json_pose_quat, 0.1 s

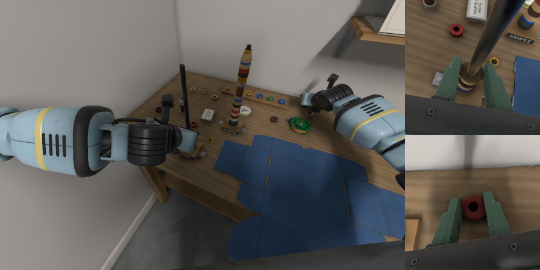R 739 -536 819, 71 -27 -65, -34 -94 2, 29. L 540 3 898, 69 -34 -64, -45 -89 -1, 29. Base. Head -6 49. Camera 208 -8 1258, 66 -7 -75, -10 -99 0
{"right": {"position": [0.739, -0.536, 0.819], "rotation": [0.079, 0.896, -0.151, 0.410], "gripper": 0.029}, "left": {"position": [0.540, 0.003, 0.898], "rotation": [0.096, 0.881, -0.211, 0.412], "gripper": 0.029}, "base": [0.000, 0.000, 0.000], "head": [-0.101, 0.851]}

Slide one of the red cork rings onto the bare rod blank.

{"right": {"rotation": [0.080, 0.896, -0.151, 0.411], "gripper": 0.025}, "left": {"position": [0.539, 0.002, 0.888], "rotation": [0.100, 0.881, -0.211, 0.412], "gripper": 0.043}, "head": [-0.101, 0.849]}
